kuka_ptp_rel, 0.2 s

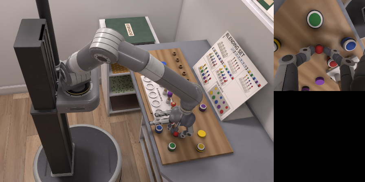R joints 61 35 43 103 -46 65 -167, 525 -248 42, -3 2 -100, -81 59 4, 22, tips 0 -24 176, 30 124 157, 0 21 178, -30 124 158. Torso joints 694. Base. Camera 179 -943 1098, 13 67 -73, 99 -12 7

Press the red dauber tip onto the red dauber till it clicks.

GRIP(5.6)
SET_thumb({thumb_x 0.0, thumb_y 3.9, thumb_z -1.9})
SET_index({index_x 0.0, index_y -6.3, index_z 5.3})
SET_middle({middle_x 0.0, middle_y -5.2, middle_z -1.9})
SET_ring({ring_x 0.0, ring_y -5.8, ring_z 5.7})
